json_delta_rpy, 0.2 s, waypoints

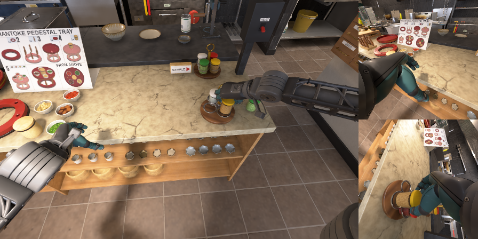R 457 -532 131, 24 -46 -85, 89 46 0, 49, tips 16 13 125, 24 77 125, 6 77 126, -10 42 56. L 619 -24 174, 12 -51 -85, -99 -15 -5, 84, tips 15 3 125, 23 -96 125, 7 -96 125, -10 -40 66. Head -41 52. Camera 217 -50 626, 47 -41 -78, -66 -75 0

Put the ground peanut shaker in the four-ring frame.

{"right": {"position": {"x": 3.2, "y": -0.9, "z": -4.2}, "rotation": {"roll": 0.1, "pitch": 0.1, "yaw": 0.8}, "grip": 0.36, "thumb": {"thumb_x": 0.5, "thumb_y": 18.0, "thumb_z": -2.6}, "index": {"index_x": -1.0, "index_y": -8.3, "index_z": -1.2}, "middle": {"middle_x": 0.0, "middle_y": -9.7, "middle_z": -2.3}, "ring": {"ring_x": 0.0, "ring_y": -0.4, "ring_z": 0.7}}, "left": {"position": {"x": -0.3, "y": 0.0, "z": -0.2}, "grip": 0.88, "thumb": {"thumb_x": -0.2, "thumb_y": 0.3, "thumb_z": 0.1}, "index": {"index_x": -0.1, "index_y": 0.0, "index_z": 0.0}, "middle": {"middle_x": -0.1, "middle_y": 0.4, "middle_z": 0.1}, "ring": {"ring_x": 0.0, "ring_y": 0.0, "ring_z": -0.4}}}
